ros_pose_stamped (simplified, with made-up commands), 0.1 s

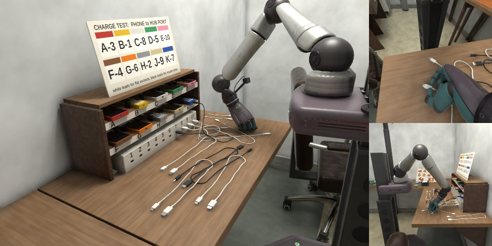R 325 -197 1, -15 -48 -86, -71 66 -24, 1, tips 18 35 107, 19 58 108, 7 43 68, -10 40 60, -21 40 54. Base. Camera 111 922 479, 40 -84 -37, -91 -41 -5
pose: {position: {x: 0.3255, y: -0.1969, z: 0.0011}, orientation: {x: 0.361, y: -0.895, z: 0.201, w: 0.165}}
gripper: {position: 0.0007}
thumb: {thumb_x: 0.0176, thumb_y: 0.0349, thumb_z: 0.1065}
index: {index_x: 0.0188, index_y: 0.0578, index_z: 0.1080}
middle: {middle_x: 0.0066, middle_y: 0.0433, middle_z: 0.0678}
ring: {ring_x: -0.0100, ring_y: 0.0399, ring_z: 0.0597}
little: {little_x: -0.0212, little_y: 0.0398, little_z: 0.0540}
base: {forward: 0.0000, left: 0.0000, turn_left: 0.000}

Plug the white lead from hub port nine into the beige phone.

pose: {position: {x: 0.3258, y: -0.1966, z: -0.0002}, orientation: {x: 0.369, y: -0.896, z: 0.173, w: 0.178}}
gripper: {position: 0.0000}
thumb: {thumb_x: 0.0176, thumb_y: 0.0394, thumb_z: 0.1045}
index: {index_x: 0.0189, index_y: 0.0533, index_z: 0.1060}
middle: {middle_x: 0.0066, middle_y: 0.0433, middle_z: 0.0648}
ring: {ring_x: -0.0101, ring_y: 0.0405, ring_z: 0.0582}
little: {little_x: -0.0209, little_y: 0.0399, little_z: 0.0525}
base: {forward: 0.0001, left: 0.0000, turn_left: 0.000}
